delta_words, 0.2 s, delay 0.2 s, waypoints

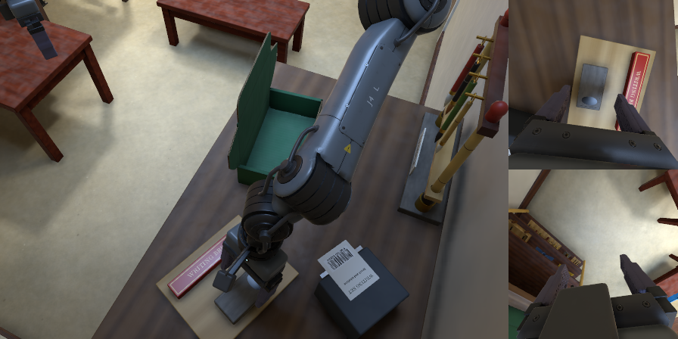R -496 592 745, 0 100 0, -55 0 84, 94. L -16 681 207, -18 97 -17, -69 0 72, 80. Base. Camera 760, 0 84 54, 100 0 0

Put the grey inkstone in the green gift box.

R right 0 L left 3 down 30 near 5 tipaway 0 B500500500
